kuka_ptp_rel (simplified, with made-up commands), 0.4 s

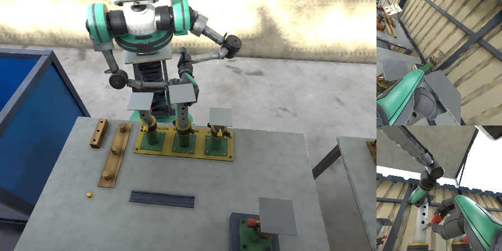R joints 33 -3 -85 81 -105 -95 117, 416 137 228, 99 9 8, -4 -36 93, 13, tips 16 33 125, 24 63 125, 6 60 125, -10 43 56, -22 42 51. L joints 55 57 -51 131 -4 -64 157, 581 131 367, 76 -64 -13, -64 -77 2, 34, tips 15 -22 124, 24 -70 125, 6 -72 125, -10 -43 56, -22 -41 51. Torso joints 209. Base. Camera 1219 67 1074, -58 8 -81, 16 99 -1

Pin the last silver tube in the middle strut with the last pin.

R: PTP_REL {A1 0.45, A2 -0.19, A3 0.57, A4 -1.16, A5 0.53, A6 0.37, A7 1.05}
R: GRIP(0.0)
L: PTP_REL {A1 -4.68, A2 -1.10, A3 1.43, A4 -0.76, A5 -3.70, A6 1.51, A7 -0.15}
L: GRIP(18.9)
SET_torso({t1 1.4})
